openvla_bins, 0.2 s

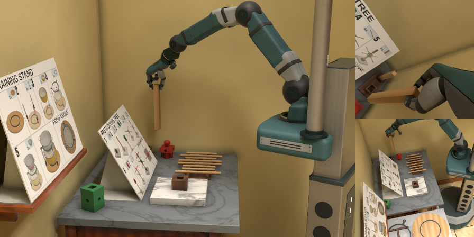R -94 -140 2185, 9 83 55, -97 -5 23, 10, tips 15 30 124, 15 64 125, 7 45 63. Base. Camera 754, 0 -97 -26

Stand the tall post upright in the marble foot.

151 107 96 118 136 131 0 128 128 128 128 128 128 128 128 128 128 128 128
